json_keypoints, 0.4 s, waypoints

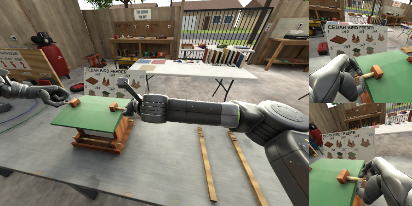R 453 207 193, 3 74 -68, 100 -4 0, 0, tips 17 35 106, 19 55 108, 6 44 66, -10 42 59, -22 41 54. L 453 496 194, -4 -68 -73, -100 6 0, 1, tips 17 -34 107, 19 -54 108, 6 -45 62, -10 -43 56, -22 -42 51. Base. Head 10 31. Camera 131 19 493, 78 15 -60, 17 -98 -1
{"right": {"points": [448.9, 118.9, 273.7, 442.7, 207.7, 192.7, 462.7, 206.9, 192.7], "thumb": [17.5, 35.1, 106.4], "index": [18.6, 55.1, 108.1], "middle": [6.4, 44.3, 66.1], "ring": [-10.1, 42.1, 59.4], "little": [-21.7, 40.8, 53.9]}, "left": {"points": [457.7, 578.4, 281.8, 442.6, 497.1, 194.3, 463.1, 495.8, 194.3], "thumb": [17.3, -34.1, 107.0], "index": [18.7, -54.2, 108.1], "middle": [6.3, -45.0, 62.3], "ring": [-9.9, -43.0, 55.8], "little": [-21.7, -41.6, 51.1]}, "base": [0.0, 0.0, 0.000], "head": [0.174, 0.549]}

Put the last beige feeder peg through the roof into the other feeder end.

{"right": {"points": [448.6, 141.1, 273.7, 442.4, 229.9, 192.6, 462.3, 229.1, 192.7], "thumb": [18.1, 38.5, 104.9], "index": [19.1, 51.9, 106.2], "middle": [6.3, 44.4, 65.7], "ring": [-10.1, 42.1, 59.5], "little": [-21.0, 40.8, 53.4]}, "left": {"points": [457.2, 556.4, 282.3, 442.3, 475.1, 194.7, 462.4, 473.9, 194.7], "thumb": [17.9, -41.2, 103.7], "index": [19.6, -47.6, 103.8], "middle": [6.3, -45.1, 62.2], "ring": [-10.0, -43.2, 55.6], "little": [-21.3, -41.2, 52.0]}, "head": [0.171, 0.549]}
